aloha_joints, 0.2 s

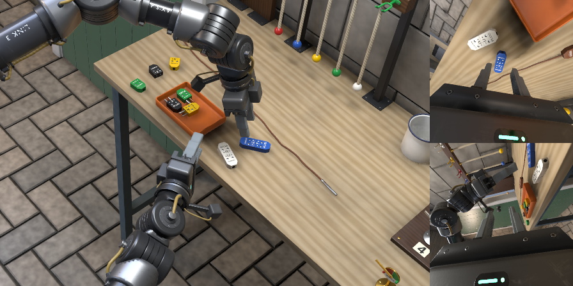R joints 65 -12 -77 65 -6 -1 -30, 571 338 118, 26 97 0, 0 0 -100, 34. L joints -65 142 47 64 -57 25 109, 679 460 67, 26 -5 -96, 19 98 0, 42. Torso joints 575. Camera 580 -579 1163, 2 66 -75, 100 5 7
[-1.129, 2.471, 0.814, 1.121, -0.996, 0.436, 1.903, 0.38, 1.136, -0.211, -1.341, 1.133, -0.100, -0.012, -0.517, 0.31, 0.575]

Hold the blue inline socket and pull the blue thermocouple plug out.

[-1.139, 2.484, 0.819, 1.107, -0.992, 0.429, 1.924, 0.38, 1.136, -0.211, -1.341, 1.133, -0.100, -0.012, -0.517, 0.31, 0.575]
